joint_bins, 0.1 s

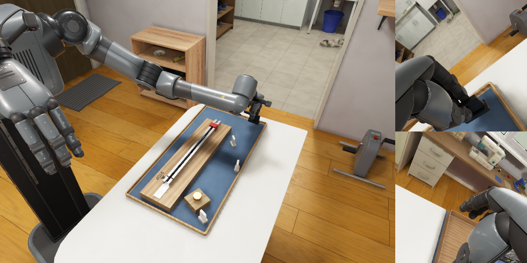R joints 94 63 -57 108 -102 93 -116, 503 -52 1236, 0 0 -100, 100 0 0, 96, tips 17 -13 122, 29 106 123, 6 107 125, -18 107 121. L joints 22 40 3 59 -4 -87 87, 512 667 875, -2 6 -100, 19 -98 -6, 3, tips 16 -37 124, 24 -56 125, 6 -57 125, -13 -41 59. Torso joints 699. Base. Camera 908 -149 1541, -49 58 -65, 76 65 0

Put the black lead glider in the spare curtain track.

128 128 128 128 128 128 128 255 128 128 128 128 128 128 128 128 128 128 128 128 117 125 130 152 127 122 121 0 128 128 128 128 128 128 128 128 128 128 128 128 128 128 128 128
